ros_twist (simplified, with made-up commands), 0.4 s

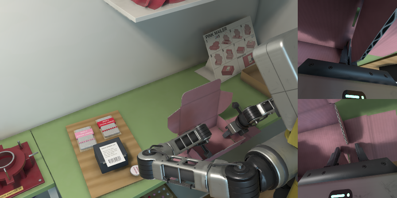R 427 -157 23, 44 1 -90, 1 -100 0, 46. L 471 84 28, 51 0 -86, -1 100 0, 3. Base. Camera -254 689 1060, 67 -40 -63, -52 -85 -2

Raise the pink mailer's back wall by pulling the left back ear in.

right_twist: {linear: {x: 0.062, y: 0.002, z: -0.013}, angular: {x: 0.00, y: 0.00, z: 0.00}}
right_gripper: {position: 0.020}
left_twist: {linear: {x: 0.000, y: 0.000, z: 0.000}, angular: {x: 0.00, y: 0.00, z: 0.00}}
left_gripper: {position: 0.000}
cmd_vel: {linear: {x: 0.000, y: 0.000}, angular: {z: 0.000}}
